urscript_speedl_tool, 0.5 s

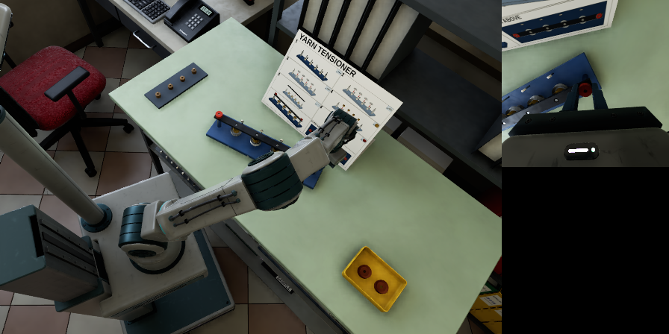R 295 948 506, -1 100 0, 64 0 -77, 24. Base. Camera 1040, 7 89 45, 100 -7 0

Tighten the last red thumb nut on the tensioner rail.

speedl(in_tool([0.000, 0.000, 0.000, 0.01, 0.01, 1.65]), a=5)
rq_move(225)
set_base([0.000, 0.000, 0.000])
